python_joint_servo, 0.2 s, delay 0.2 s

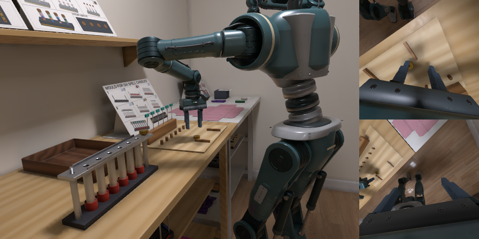R joints 143 49 -112 111 -52 97 -123, 361 -208 423, 0 0 -100, 0 -100 0, 110. L joints 88 57 -113 125 74 -71 57, 344 221 86, 0 1 -100, 24 97 1, 49. Torso joints 459. Base. Camera -526 937 377, 78 -58 -23, -60 -80 -5
right.servo_j([2.495, 0.848, -1.961, 1.933, -0.912, 1.686, -2.139])
right.gripper.move(0.110)
left.servo_j([1.532, 0.992, -1.975, 2.179, 1.293, -1.238, 0.993])
left.gripper.move(0.049)
torso.move(0.459)
base.move(0.000, 0.000, 0.000)

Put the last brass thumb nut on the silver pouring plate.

left.servo_j([1.441, 0.841, -1.947, 2.083, 1.248, -1.214, 1.274])
